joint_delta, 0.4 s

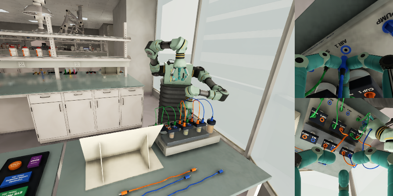R joints 129 14 -115 68 -82 110 79, 537 -75 451, -3 8 -100, -36 93 8, 30, tips 0 -23 132, 20 12 133, -20 11 133. L joints 67 23 -79 114 -153 114 158, 431 30 107, 10 -11 -99, -31 94 -13, 8, tips 0 13 132, 12 -6 132, -8 -5 132. Torso joints 416. Base. Camera 1542 -283 658, -94 -1 -33, -2 100 4

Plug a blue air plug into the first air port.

R500500500499500500500499t500500500i500500500m500500500 L495498500478513495486492t500490493i484508488m516509487 B500500500
